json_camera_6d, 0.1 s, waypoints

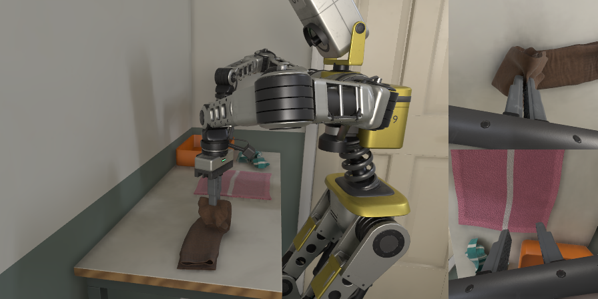R 0 -48 1187, -1 97 26, -98 4 -19, 37. L -25 125 825, -2 96 27, -47 23 -85, 4. Base. Camera 1227, 2 -96 -26
{"right": {"position": [0.000, -0.048, 1.187], "rotation": [0.197, 0.257, -0.946, -0.980, 0.037, -0.194], "gripper": 0.037}, "left": {"position": [-0.025, 0.125, 0.825], "rotation": [0.884, 0.140, -0.446, -0.467, 0.229, -0.854], "gripper": 0.004}, "base": [0.000, 0.000, 0.000]}

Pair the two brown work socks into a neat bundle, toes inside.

{"right": {"position": [0.000, -0.047, 1.187], "rotation": [0.203, 0.264, -0.943, -0.979, 0.037, -0.201], "gripper": 0.037}, "left": {"position": [-0.037, 0.142, 0.805], "rotation": [0.946, 0.101, -0.308, -0.323, 0.240, -0.915], "gripper": 0.000}, "base": [0.000, 0.000, 0.000]}
